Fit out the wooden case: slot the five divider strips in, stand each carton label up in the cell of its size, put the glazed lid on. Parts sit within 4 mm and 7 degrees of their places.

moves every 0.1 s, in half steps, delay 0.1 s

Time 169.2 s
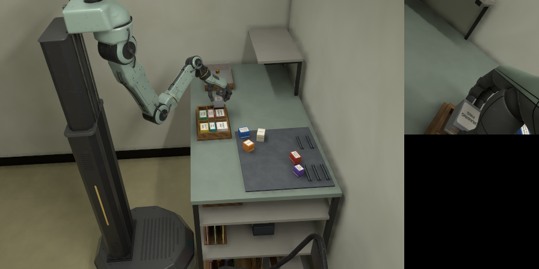C538 R512765682500600500600500506051t519519649i531589650m509589650r486551568e436735608

R499500502501498498500
R499506502
R500512500
R500518500
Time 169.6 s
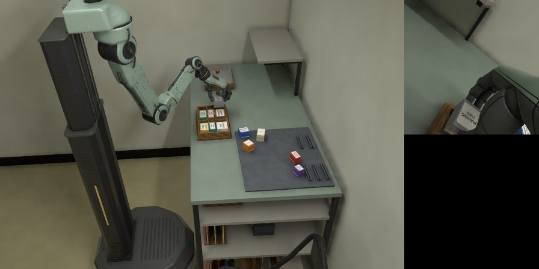C538 R512767682501600500600499507051t519519649i531589650m509589650r486551568e435735607

R500522500
R500530500
R501536498
R501532498
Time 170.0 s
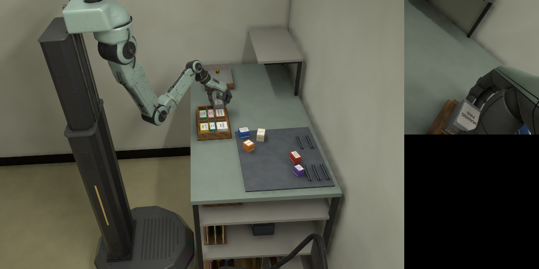C538 R512772682501600500600499507051t519519649i531589650m509589650r486551568e435735606

R498524499
R500512500
hold
R500498500
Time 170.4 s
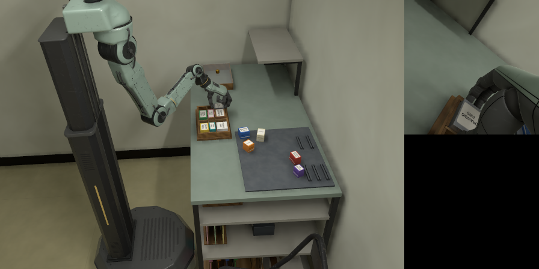C538 R512777682501600500600499507051t519519649i531589650m509589650r486551568e434736605

hold
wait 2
R500502500t500504500i500498500m500498500
Rt499500500i500499500m500499500
R500502500t500499500i500501500m500501500
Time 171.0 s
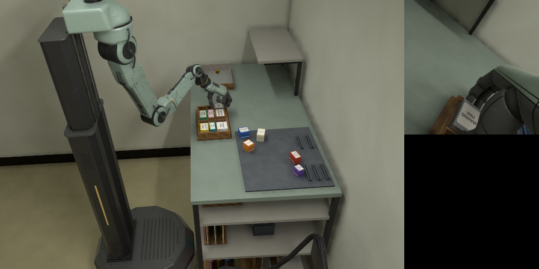C538 R512777682501600500600499507051t519519649i531589650m509589650r486551568e434736605

hold
Rt501500500i500502500m500502500
R500498500t500499500m500502500
R500480500t500495500i500505500m500506500r500500501
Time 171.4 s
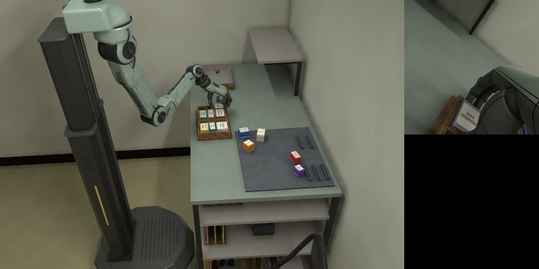C538 R512777682501600500600499507054t519517649i531590650m509590650r486551568e434736605

R503462497500498500500t500492500i500509500m500510500r500498505
R519458477498488499500t500491500i500511500m500511500r500499506
R536464456498474499500t500495500i500508500r500499507
R551480438499464502500t500499500r500499506
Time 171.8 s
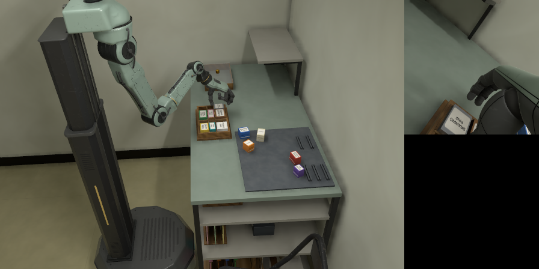C538 R514769679501600500599499513073t519509649i531600650m509601650r486550573e435736605

R562494427501458503500r500499505
R568498423500454500500
R566498422501454498500
R565498424500454500500
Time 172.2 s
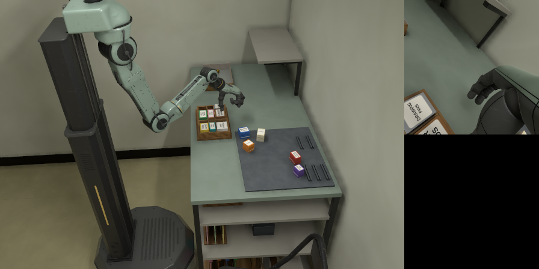C538 R528767663500600500589500545075t519509649i531603650m509603650r486549579e437737596

R565498424500454500500
R565498424500454500500
R568498423500454500500
R569498419498452499500
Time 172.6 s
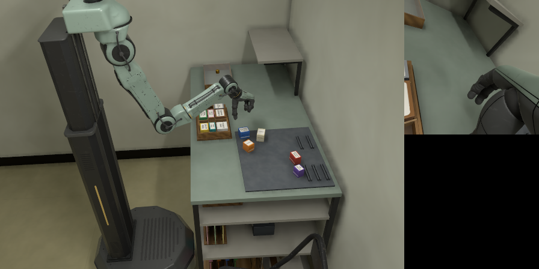C538 R542767646500600501568500573075t519509649i531603650m509603650r486549579e446736591

R570498417498450499500
R568500421500452500500
R564506428500458500500
R550514442498466499500
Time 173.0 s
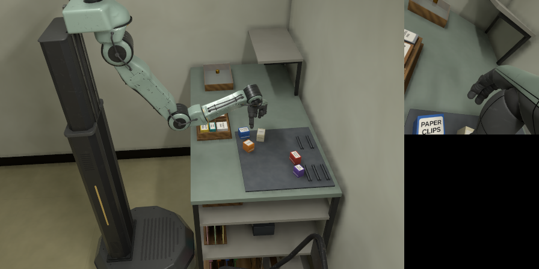C538 R557767628500600501537499593075t519509649i531603650m509603650r486549579e465728586

R528524466498480499500
R511526487498492499500
R503514497
hold
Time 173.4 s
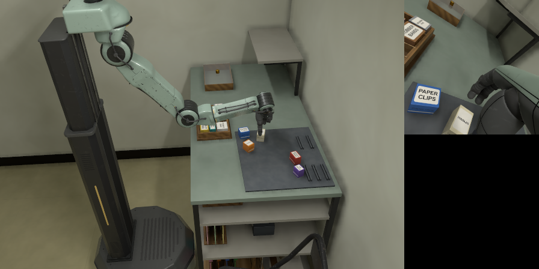C538 R563772621500600500524500597075t519509649i531603650m509603650r486549579e475722583

R500500500500500500500
hold
hold
R498514499i500499500m500499500
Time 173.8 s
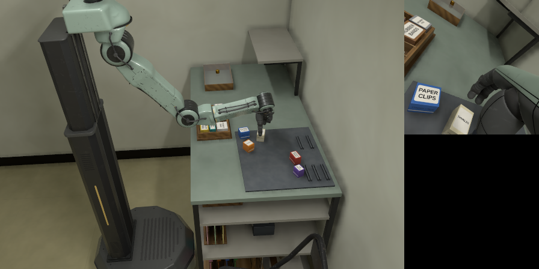C538 R563772621500600500524500597075t519509649i531603650m509603650r486549579e475722583

R498526499t500504500i500496500m500495500
R498530499i500495500
R500526500501500498500t500504500i500495500m500495500
R500514500t500504500i500495500m500495500
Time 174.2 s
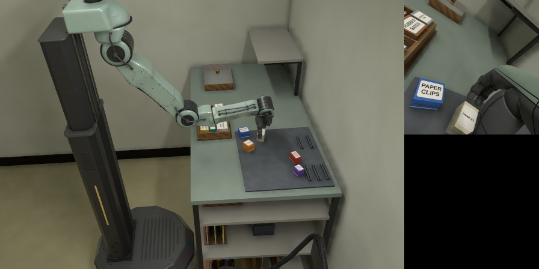C538 R563778621500600500524500597067t519512649i531598650m509598650r486549579e475722583

Rt500504500i500495500m500495500
Rt500504500i500495500m500494500
R500500500t500504500i500495500m500494500
Rt500504500i500495500m500494500
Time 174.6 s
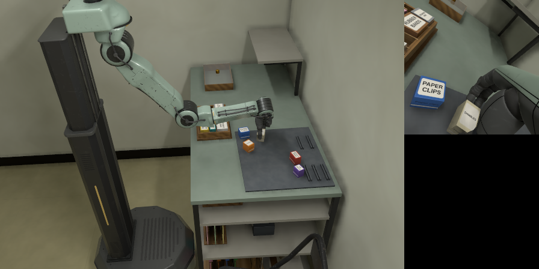C538 R563779621500600500524500597056t519517649i531592650m509591650r486549579e474722583

Rt500504500i500495500m500494500
Rt500499500i500495500m500499500
Rt500503500i500499500m500498499
Rt501508499i499498499m499497498r500500498
R501496498t501510499r500500496
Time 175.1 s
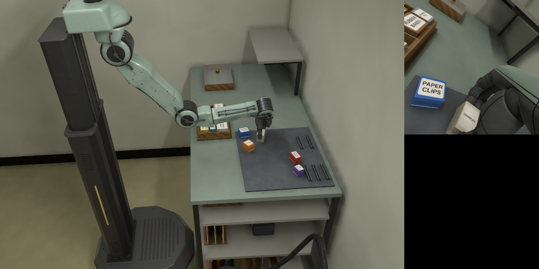C538 R563779621500600500524500597053t519516649i531588650m509588650r486549579e474722583

R500476500t501510499i500496499m500496499
R500454500t500509499r500500497
R497438501r500500497
R495432502499504502500t500508499m500495499r500501497
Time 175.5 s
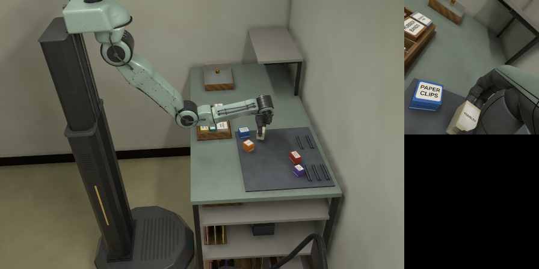C538 R563773621501600500524500597051t520519649i531589650m508588650r486549575e474722583

R478444513499518502500i499496500r500501497
R458464527500532500500r500501497
R440478535500540500500
R432490538500548500500r500501497
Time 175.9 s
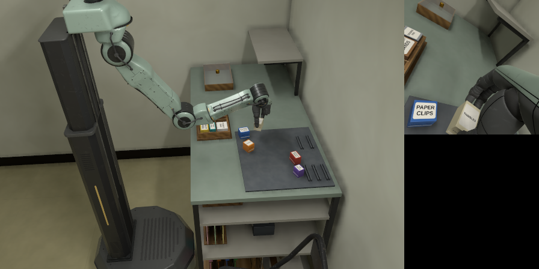C538 R558762624501600500536500593051t519519649i531589650m509588650r486550571e469726584

R427500541500554500500
R424502542502554501500
R426502543502554501500r500501499
R426502543499554502500
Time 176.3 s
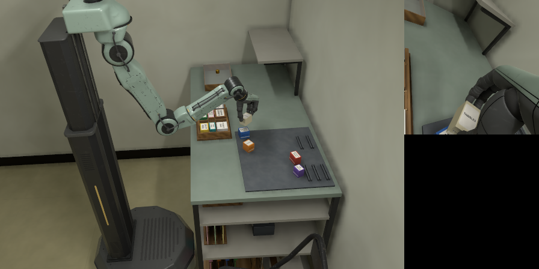C538 R542760633501600500570500572051t519519649i531589650m509588650r486551568e448736587

R426502543499554502500
R428500543500554500500
R431502540500552500500
R435504537502548501500
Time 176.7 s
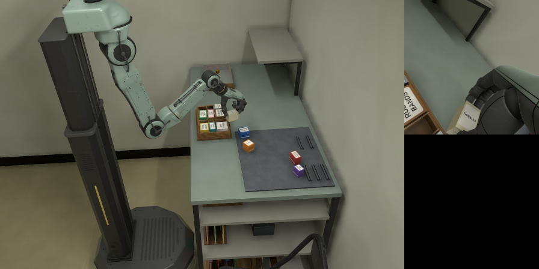C538 R524760644501600500595499532051t519519649i531589650m509588650r486552568e430740588

R446510531502540501500
R464522521499526502500
R483528511499514502500
R494516504
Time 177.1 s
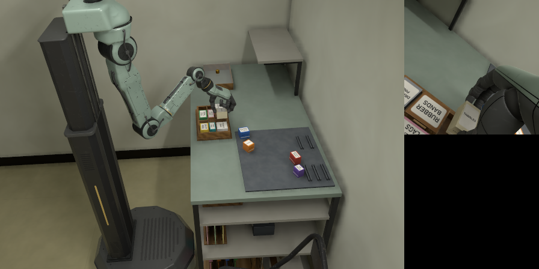C538 R514764649501600500600499507051t519519649i531589650m509588650r486552568e426740588

hold
R500500500
hold
hold
R500500500500498500500
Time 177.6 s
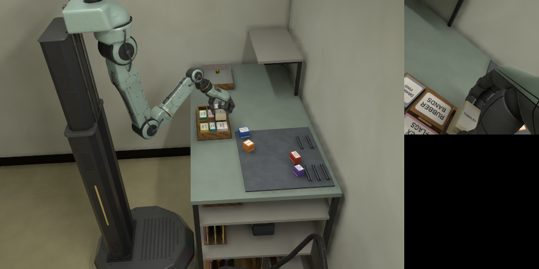C538 R513765650500600500600500506051t519519649i531589650m509588650r486552568e426740588

R501498498502498501500
R501498498503498499500
R502500501
R500506500
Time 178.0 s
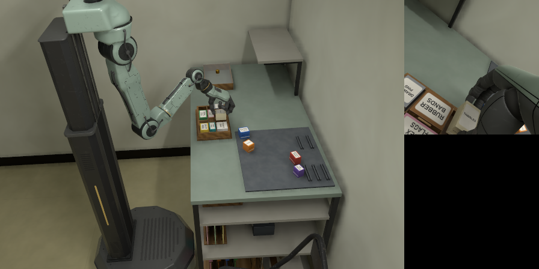C538 R514765650501600501600499507051t519519649i531589650m509588650r486552568e425740588

R500514500
R500520500
R500522500
R500528500
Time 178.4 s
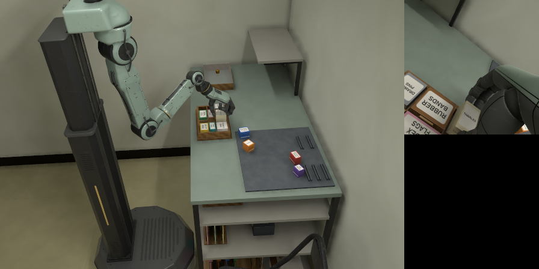C538 R514768650501600501600499507051t519519649i531589650m509588650r486552568e425740587

R498536499
R500534500
R500526500
hold
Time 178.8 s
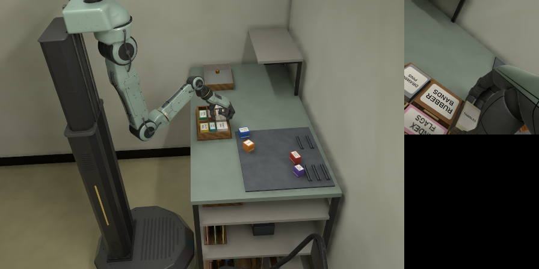C538 R514775650501600501600499507051t519519649i531589650m509588650r486552568e423741585

R500504500
R500500500
hold
Rt500506500i500497500m500497500
R500502500t500502500i500499500m500499500
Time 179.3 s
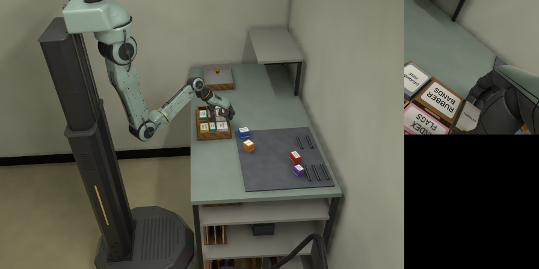C538 R514776650501600501600499507051t519519649i531589650m509588650r486552568e423741585

Rt500499500i500501500m500500499
R500502500m500501500
Rt500499500i500501500m500501500
Ri500501500m500501500
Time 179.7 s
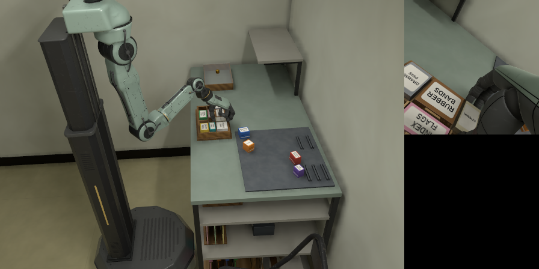C538 R514777650501600501600499507053t519517649i531590650m509589650r486552568e423741585

R501496498t500497500i500503500m500503500
R501478498t500495500i500507500m500508500r500499503
R502460494500502500500t500496500m500507500r500498507
R516458474500516500500t500499500r501497508
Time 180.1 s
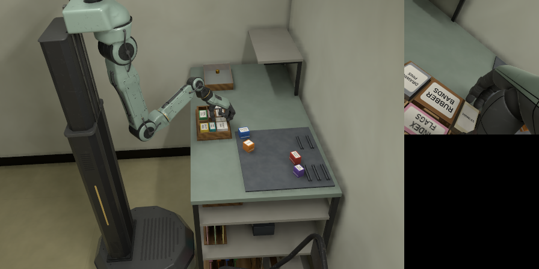C538 R514774650501600501600499507062t519513649i531595650m509595650r486551569e423741586

R535466447499532502500t500502500r500498507
R552480425499544502500r500499505
R560494409497554501500
R562498404498558499500r500500502
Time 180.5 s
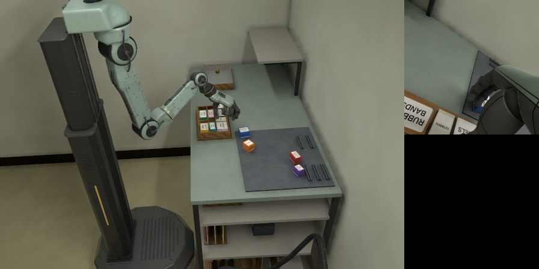C538 R520768639500600501599500486064t519514649i531597650m509597650r486548578e427740587

R563498402498558499500
R564498404497558501500
R564498404497558501500
R559502411498554499500
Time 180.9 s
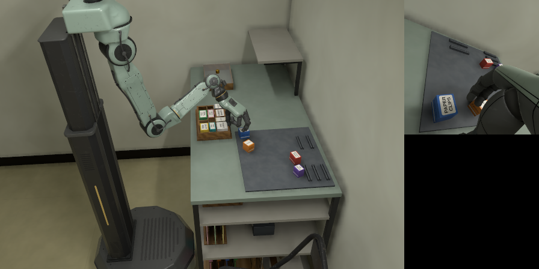C538 R535767615500600501580501440063t519515649i531597650m509597650r486548579e439738590

R551510423498548499500
R532522448497532501500
R516528474496516499500
R505520491
